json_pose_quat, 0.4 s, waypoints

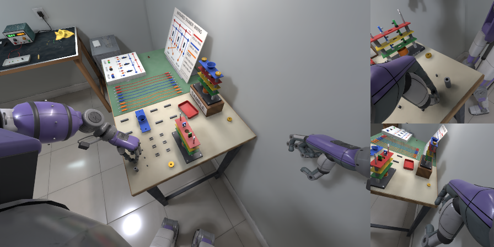R 327 -247 202, -7 16 -98, 91 42 0, 30, tips 16 16 107, 16 78 108, 6 44 74, -10 40 66. L 251 292 26, -28 -10 -96, -32 95 0, 1, tips 14 -34 125, 16 -57 126, 7 -44 71, -10 -40 63. Base. Camera 94 20 605, 56 16 -82, 27 -96 0
{"right": {"position": [0.327, -0.247, 0.202], "rotation": [0.073, -0.535, -0.841, -0.049], "gripper": 0.030, "thumb": [0.016, 0.016, 0.107], "index": [0.016, 0.078, 0.108], "middle": [0.006, 0.044, 0.074], "ring": [-0.010, 0.040, 0.066]}, "left": {"position": [0.251, 0.292, 0.026], "rotation": [0.147, 0.163, -0.975, 0.024], "gripper": 0.001, "thumb": [0.014, -0.034, 0.125], "index": [0.016, -0.057, 0.126], "middle": [0.007, -0.044, 0.071], "ring": [-0.010, -0.040, 0.063]}, "base": [0.000, 0.000, 0.000]}

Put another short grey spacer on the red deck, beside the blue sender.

{"right": {"thumb": [0.015, 0.016, 0.107]}, "left": {"position": [0.268, 0.278, 0.072], "rotation": [0.146, 0.182, -0.972, 0.027], "gripper": 0.000, "thumb": [0.016, -0.047, 0.120], "index": [0.018, -0.044, 0.121], "middle": [0.007, -0.044, 0.066], "ring": [-0.010, -0.041, 0.058]}}
